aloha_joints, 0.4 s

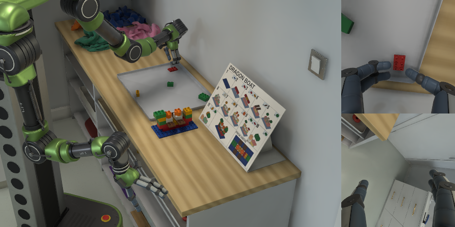R joints 6 -1 116 0 -106 -1, 560 -267 874, 75 -7 -66, 66 -5 75, 126, tips 0 -75 146, 12 74 147, -12 74 147. L joints 67 34 61 -38 -82 -107, 259 808 816, 0 0 -100, -75 66 0, 26, tips 0 22 130, 12 -21 131, -12 -21 131. Torso joints 598. Base. Camera 1056 -1452 2106, -28 78 -56, 94 33 0
[1.166, 0.591, 1.064, -0.664, -1.428, -1.870, 0.21, 0.000, 0.022, 0.130, 0.012, -0.021, 0.131, -0.012, -0.021, 0.131, 0.102, -0.010, 2.017, -0.002, -1.856, -0.019, 1.00, 0.000, -0.075, 0.146, 0.012, 0.074, 0.147, -0.012, 0.074, 0.147, 0.598, 0.000, 0.000, 0.000]

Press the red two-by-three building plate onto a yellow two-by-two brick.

[1.165, 0.597, 1.021, -0.669, -1.401, -1.847, 0.21, 0.000, 0.023, 0.129, 0.012, -0.021, 0.130, -0.012, -0.021, 0.130, 0.101, -0.010, 2.017, -0.003, -1.856, -0.019, 1.00, 0.000, -0.075, 0.146, 0.012, 0.074, 0.147, -0.012, 0.074, 0.147, 0.598, 0.000, 0.000, 0.000]
